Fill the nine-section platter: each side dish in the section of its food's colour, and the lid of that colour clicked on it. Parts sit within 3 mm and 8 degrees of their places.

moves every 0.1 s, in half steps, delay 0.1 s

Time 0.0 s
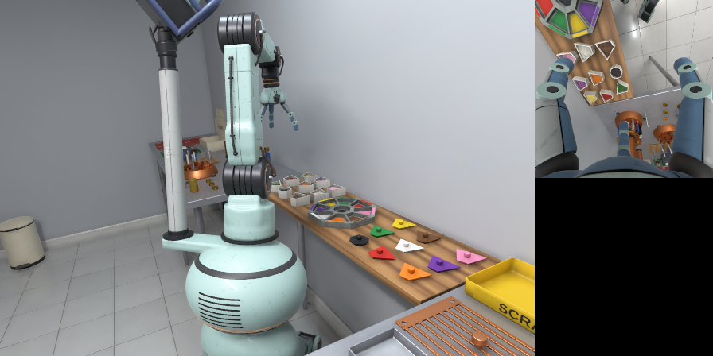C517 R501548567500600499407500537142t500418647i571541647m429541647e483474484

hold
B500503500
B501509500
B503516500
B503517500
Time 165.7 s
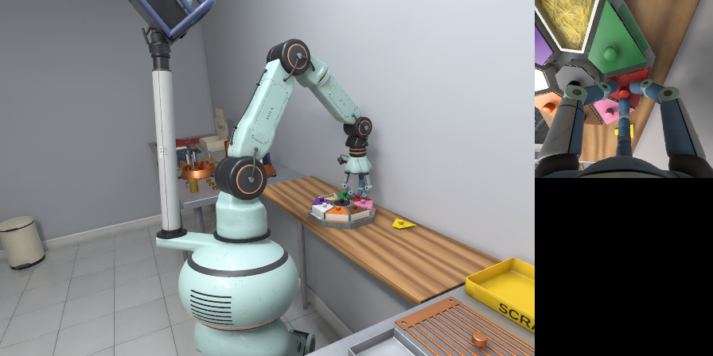C517 R572611540500600500600500501024t500478646i517510646m484510645e514490513

R500470500i503501501
R502466498
R508478487500498500500
R518494470500496500500m499500500
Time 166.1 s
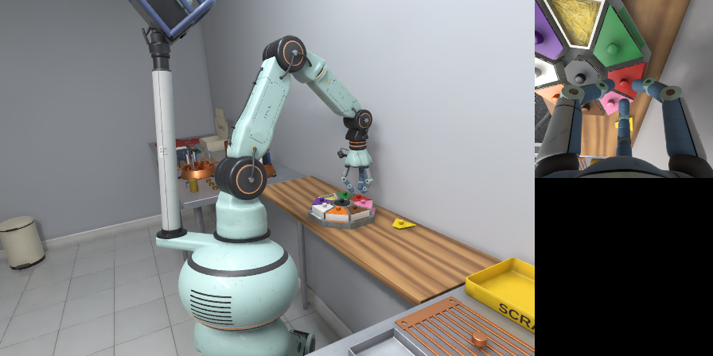C517 R572605539500600500600500501029t500477647i519511647m481512646e512488511

R537500439500492500500
R555502411500486500500
R565508394500484500500
R568516390498484500500
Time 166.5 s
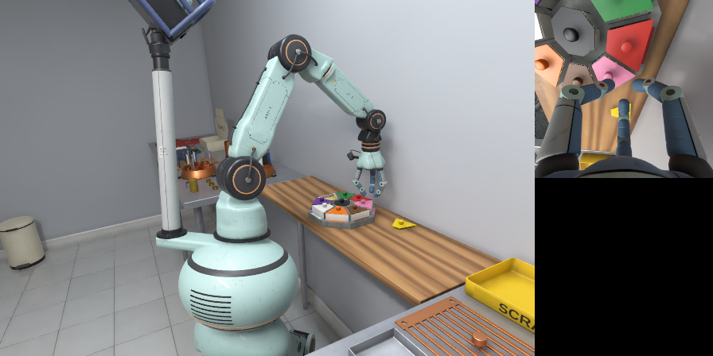C517 R583605522500600500599500510030t500476647i519511647m480511646e518489506

R563526394498484500500
R558532401498484498500
R542528431498490498500
R524520461500494500500
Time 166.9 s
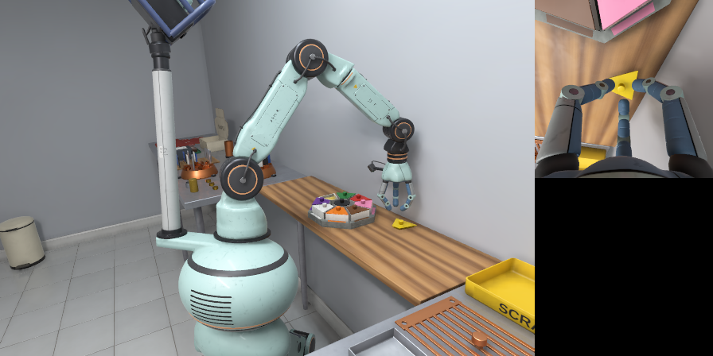C517 R594611503500600500598500520030t500476647i519511647m480511646e526493500

R508508487
hold
hold
R500500500
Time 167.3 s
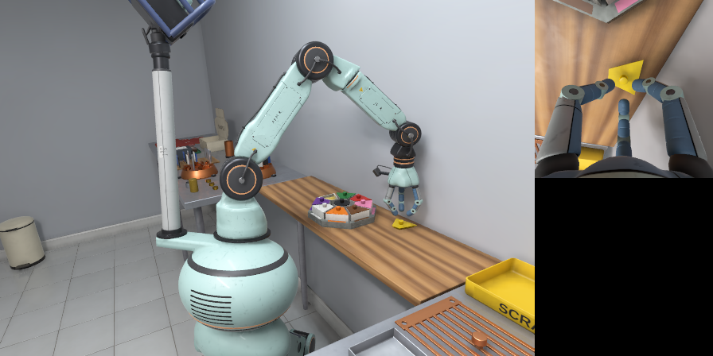C517 R596612500500600500598500522030t500476647i519511647m480511646e530495498

R500502500
R500508502498500498500
R500516502
R500528502
R500538500i499500500
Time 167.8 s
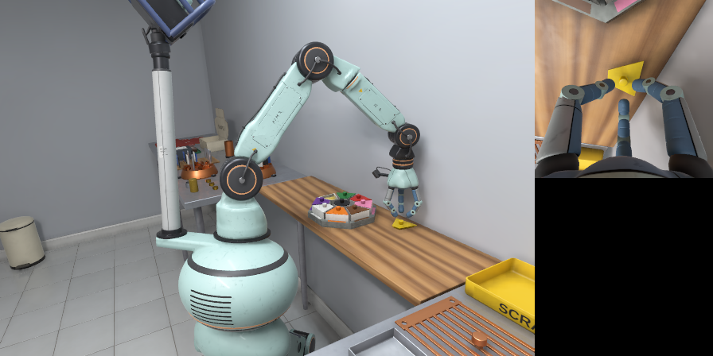C517 R596614500501600500598500522030t500476647i519511647m480511646e530495499

R500532500t500504499i495497498m504498499
R500520500t500502500i499499500m501499500
R500508500t500505498i495497497m505497498
Rt500499501i501501501m499501501
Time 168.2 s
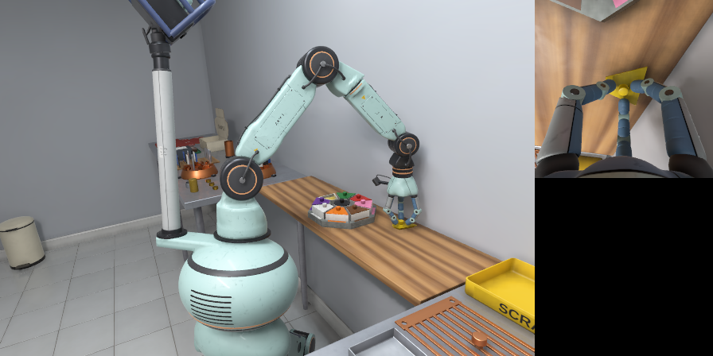C517 R596621500501600500598500522025t500479646i517510646m482510646e533498499

Rt500500501i502501501m499500501
Rt500509501i494496501m507496501
Rt500503499i497498499m503498499
Rt500504500i497498500m503498500
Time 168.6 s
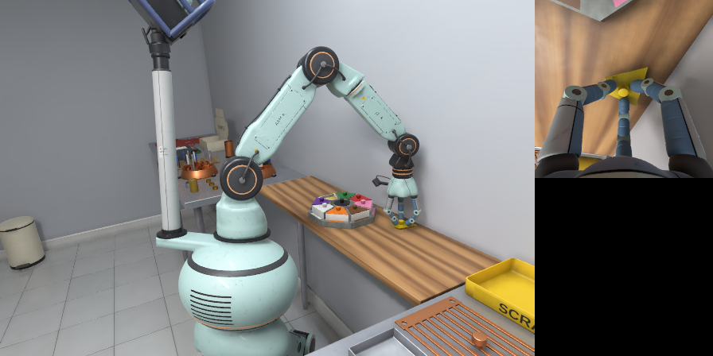C517 R596621500501600500598499522022t500481647i517509647m483510647e534498499

Rt500505500i496498500m504498500
Rt500504501i497499501m503498501
Rt500502500i496498500m504498500
R500502500t500504497i495497497m505497497
